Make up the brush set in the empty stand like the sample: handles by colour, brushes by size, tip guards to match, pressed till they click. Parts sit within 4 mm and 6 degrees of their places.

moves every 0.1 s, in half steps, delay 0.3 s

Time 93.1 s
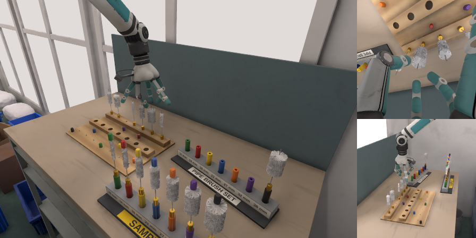C528 R476586443518598489551500586044t500470647i613464629m518524647r483524647l389464631e424469375

hold
hold
R496506497
R496516500
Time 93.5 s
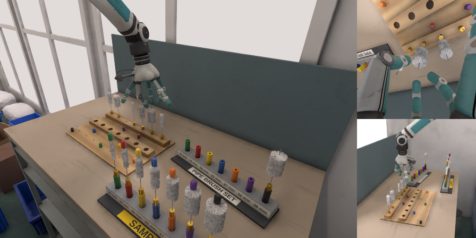C528 R477586442518598489551500586044t500470647i613464629m518524647r483524647l389464631e424468374

R497528499
R499532498502500499500t500502500m499498500r502498500l498499498
R501528497t500505500m497496500r504495500
R498520496t500505500m497496500
R498510496t500505500m497496500r504495500
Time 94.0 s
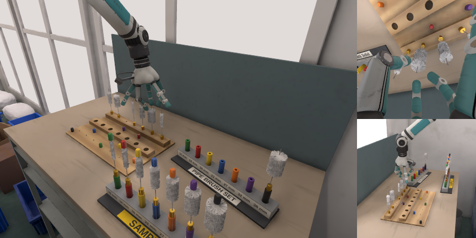C528 R476590443518598489551500586044t500470647i613464629m518524647r483524647l389464631e424471376

Rt500505500m497496500r504495500
Rt500505500m497496500r504495500
Rm497496500r501498499
R501496497t500502499m499499499r501497498
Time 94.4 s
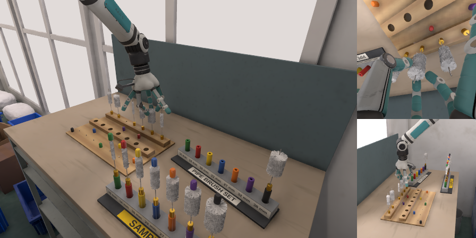C528 R476595443518598490551500586033t500476647i613464629m515520647r486519647l388463630e425473377

R501484497t500511494i498500502m494493495r506490494l501500501
R498466496t500520488i495501504m490486490r512483489l504501503
R498438496t500526483i494502505m487481486r515479485l507502506
R500414496t500525484i494502505m487482487l506502505
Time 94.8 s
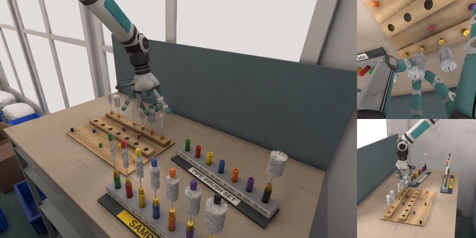C528 R476595443518598490551500586028t500478648i613464629m513518647r488518648l388463630e425473377

R505396491i494502505l506502505
R510392484t500519489i494502505m490486491r511484489l506502505
R523394474501502502500t500517491i494502504m492487493r510485491l506502504
R534402464i494502504l506502504
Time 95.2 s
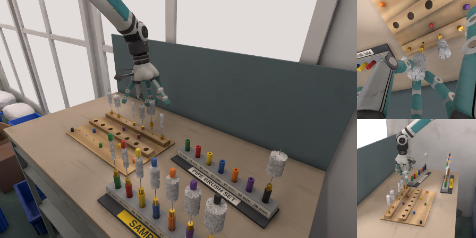C528 R476583443518598490551499586025t500480646i607465634m512517646r489516647l393465635e423466373

R549418448i494502504l503501502
R561434436t500518490i493502504m491487492l505502503
R567454427i493502504
R572472422i494502503
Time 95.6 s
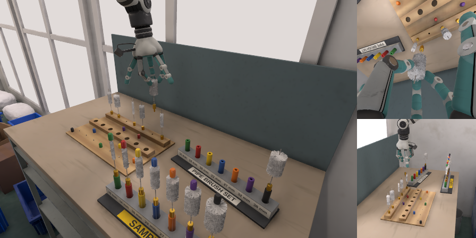C528 R481560438517598491552499586025t500479646i600467639m512517646r489517647l401467640e421456364

R577490420i495502502l503501501
R577500420501500502500
R575510420i498501501l503501501
R575518420l504501502
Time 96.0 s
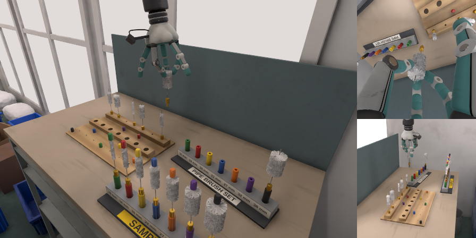C528 R496550423517598490552499586025t500479646i593470644m512517646r489516647l405469643e424451355

R575522420
R575524420
R574526421
R574528421500502500500
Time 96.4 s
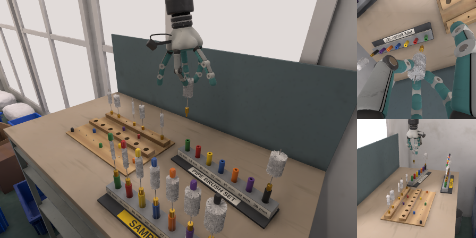C528 R513552406516598491552499586025t500479646i589471645m512517646r489516647l409470644e432452349

R574528423t500519489m491486491r511484490
R574530423500500500500t500518490m491487492r510485491
R574530423
R573532424
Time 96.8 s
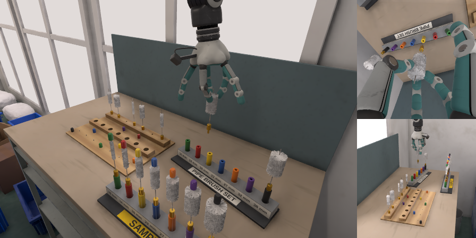C528 R529559389515598491552500585025t500479646i589471645m512517646r489516647l411471645e441456344

R566534429
R558536435
R541530454
R521522475
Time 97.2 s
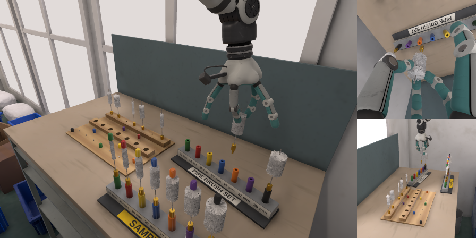C528 R546566373515598491552500585025t500479646i589471645m512517646r489516647l411471645e451463339

R507510490
R499500498500500500500
hold
R497498499
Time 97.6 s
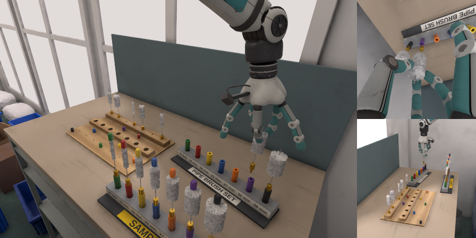C528 R555573363515598491552500585025t500479646i589471645m512517646r489516647l411471645e458470336

hold
hold
R498498501
hold
hold
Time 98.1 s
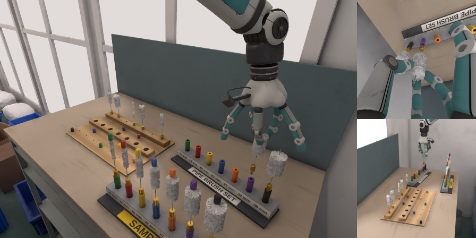C528 R555573362515598491552500585025t500479646i589471645m512517646r489516647l411471645e458471336

R497498499
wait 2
R499506498499500498500
R500516500498500496500
R500526500
R499528498
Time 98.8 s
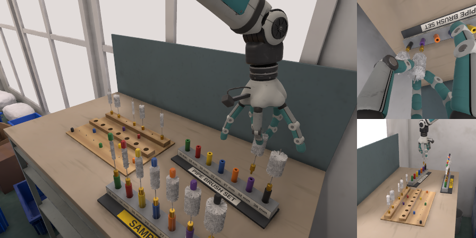C528 R555573363515598491552500585025t500479646i589471645m512517646r489516647l411471645e458471336

R499526498
R499522498
R497522499
R497524499
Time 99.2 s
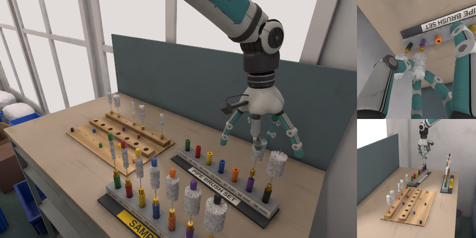C528 R556579363516598490552500585025t500479646i589471645m512517646r489516647l411471645e459473337

R496532497500500500500t500520488m491485490r512483489
R496540497t500522487m489484489r513481487
R495540498t500524485m488482488r515480486
R494538496
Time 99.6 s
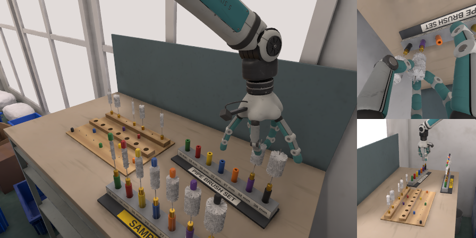C528 R556582363517598490552499585025t500480646i589471645m511517646r488516647l411471645e460475337

R495526494
R495510494
R496498495
R496486495
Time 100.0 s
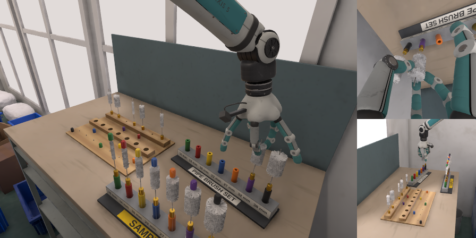C528 R556583364518598490552499585024t500481645i589471645m510517645r488516647l411471645e460475338

R496482495
R496482497t500522487m489483489r513481487
R496488497t500517491i499500500m491487492r510485491l501501500
hold
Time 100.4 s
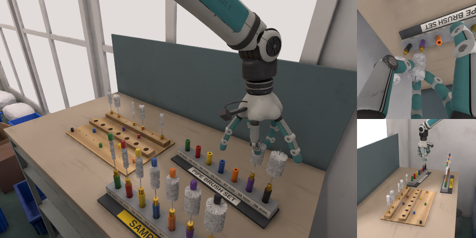C528 R556582363517598490552500585025t500480645i589471645m511517646r488517647l411471645e460474337

hold
Rt500518490i501500500l499500500
R497500499
R497508499
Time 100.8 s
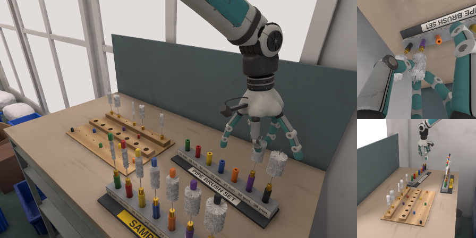C528 R556579363517598490552500585025t500479646i588471645m511517646r488516647l412472645e459473337

R499514498t500514493m493490495r508489494
R499512498t500505498m498497498r503496498
Rt500499500m500500499r500501500
Rm500501500
Rt500499500m500501500r500500499
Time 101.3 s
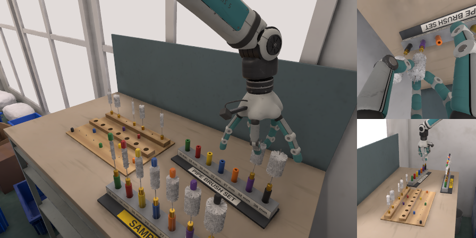C528 R556581363517598490552500585025t500479646i589471645m511517646r488517647l411471645e460474337

Rm501501500r499500500
Rt500497500m502502500r498502500
Rt500493499i508497496m505505500r495507499l492497496
Rt500493499i513496492l487495492
Rt500496500i516495490r497504500l484494489
R497494499i513496491l485495489
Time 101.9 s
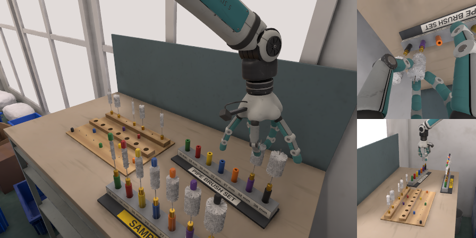C528 R556582363517598490552500585030t500477647i589471645m513519646r486518647l411471645e460474337

R497482499i510497493
R495468503i508497493m500499501r501499500l492498494
R474456521500504500500m501500500
R452452543500506500500t500507497i501499499m497495498r504494497l499500500
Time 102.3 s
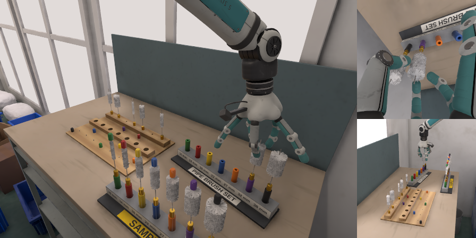C528 R556582363517598490552500585043t500470646i605466636m517524646r482524647l395466635e460474337

R433462560500506500500t500501500i503499498m499499500r501499500l500500499
R423476571500506500500t500502499m498498499r502498499
R418486576500508500500t500510496i500501500m494493496r506492496l503501502
R416492575500508500500t500499501i502500498m500501501r500501501l499499499
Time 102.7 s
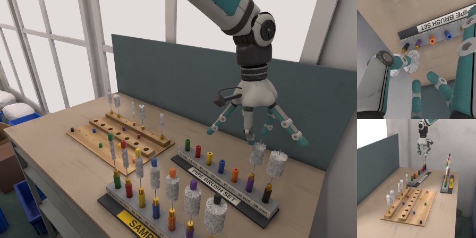C528 R551573368516598490554500584040t500472646i610464632m517523646r484522646l388464630e455468339

R418498574500508500500t500506498i500500499m497495498r503495498l500500501
R418500574500506500500t500494503i504498496m503504502r496505502l498499499
R418502574501506502500m502503502l499500499
R418502574501508502500i504499496r497504502
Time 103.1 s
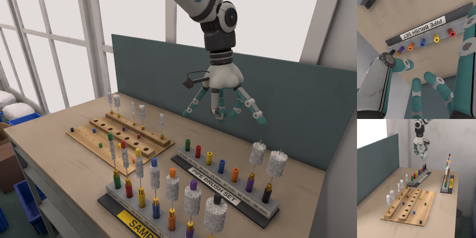C528 R533570384516598489559499581027t500479643i610465632m513518644r488517644l390464631e445461345

R418506574501508502500i503499497
R418508574500506500500l496499497
R419508573500506500500l496499496
R419506573501508502500
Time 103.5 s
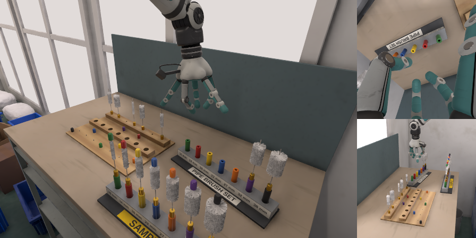C528 R516571401516598488563500578037t500473646i611464631m515521646r484521646l389464631e438458352

R419508573501508502500l499499499
R419508573500506500500
R418508574500506500500
R418510574501506502500
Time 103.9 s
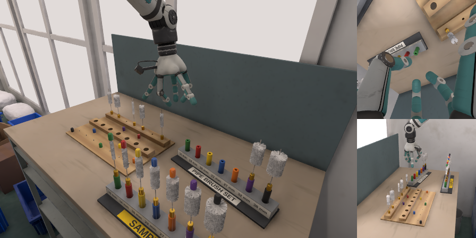C528 R498573418515598486567500574038t500473646i612464630m516522647r484522647l387464629e431459360

R419510571501506502500
R421510572502508499500
R419510573502508499500
R419512573500506500500
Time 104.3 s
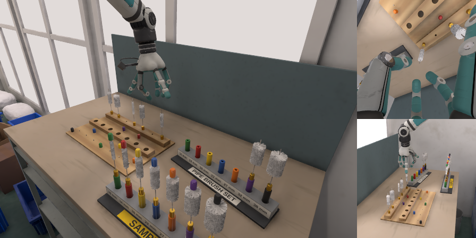C528 R480575435514598485571500570038t500473646i612464630m516522647r484522647l387463629e424462369

R419512573501506502500
R419512573501508502500
R419514571502508499500
R420516570502506499500
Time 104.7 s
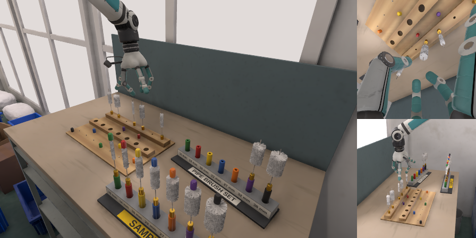C528 R462578452514598484575500566038t500473646i612464630m516522647r484522647l387463629e417469378

R424518569500506500500
R431520561501506502500
R451520541
R473514522
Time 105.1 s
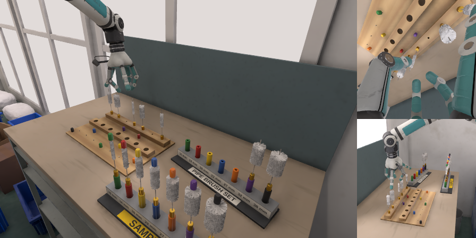C528 R444581468513598484578500562038t500473646i612464630m516522647r484522647l387463629e410481388

R490506507
R497500499
hold
hold
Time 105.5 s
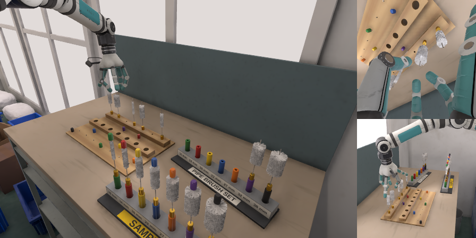C528 R433586479512598483580500560038t500473646i612464630m516522647r484522647l387463629e406493394

hold
hold
R500496496
R502496495
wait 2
R498498496
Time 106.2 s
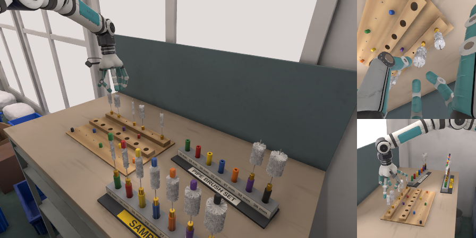C528 R433586479512598483580500560038t500473646i612464630m516522647r484522647l387463629e406493394

hold
R495506498
R493514499
R495526498499500498500
R498534496t500501500i501500499m499498500r501499500
R500530496t500505500m497495500r503496500
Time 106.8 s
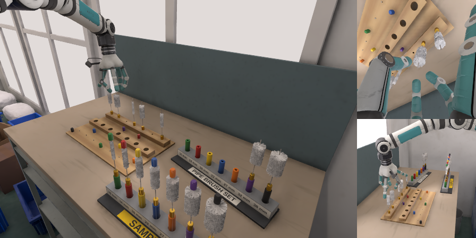C528 R433587479512598483580500560038t500473646i612464630m516522647r484522647l387463629e406494394

R500520496
R500508496t500505500m497495500r503496500
Rt500505500i502499498m496495500r503496500
Rt500505500m496495500r503496500
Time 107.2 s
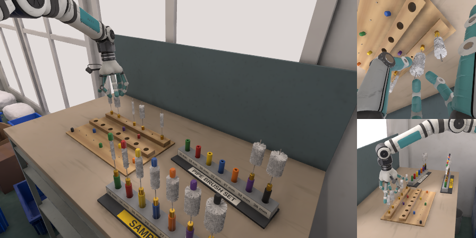C528 R432594479513598483580500560035t500474646i611464631m515520647r485521647l387463629e405498395

Rt500505500m496495499r503496500
Rt500504498m497496497r503497498
R498486496t500514492i499500501m492489492r508490493l503501503
R500468496t500522485i495501504m487483486r512483487l506502505
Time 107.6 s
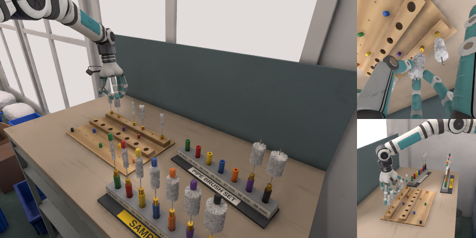C528 R433595479513598483580500560024t500480647i611464631m511515648r488516647l387463629e405499395

R502440495t500524483i493502506m486481485r513482486l507503506
R505418491i493502505m487481486l506502505
R512402483t500523485i494502505l506502505
R523398474i494502505l506502505
